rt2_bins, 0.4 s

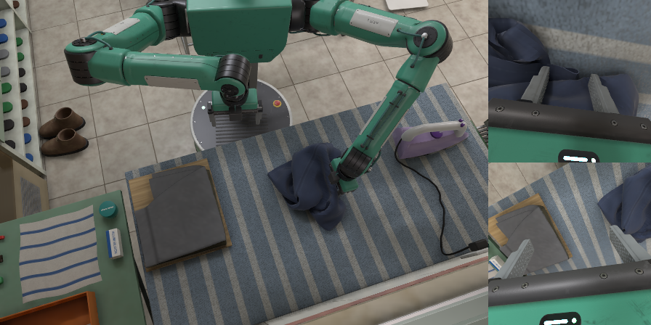R 501 -29 1160, 0 0 -100, 0 100 0, 110. L 604 300 839, 4 -10 -99, 97 23 2, 57. Base. Camera 987 -28 2037, -38 2 -93, 6 100 -1

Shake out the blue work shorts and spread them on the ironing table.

0 128 128 128 128 128 128 0 125 129 130 136 91 128 123 128 128 128
